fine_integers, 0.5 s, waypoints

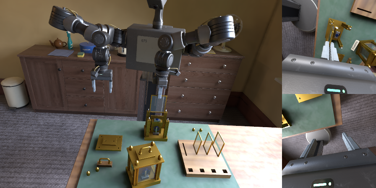R 399 -239 238, 0 0 -100, 20 -98 0, 80. L 391 85 254, 0 1 -100, 98 21 0, 3. Base. Camera 1280 122 765, -86 -13 -50, -19 98 7
39932,-23881,23824,-31244,-3123,-15,8045,39105,8460,25448,-19776,-24363,-90,309,0,0,0

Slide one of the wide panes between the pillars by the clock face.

39933,-23856,23818,-31245,-3123,-14,8045,39137,8454,20539,-19775,-24359,-87,0,-4,-1,3
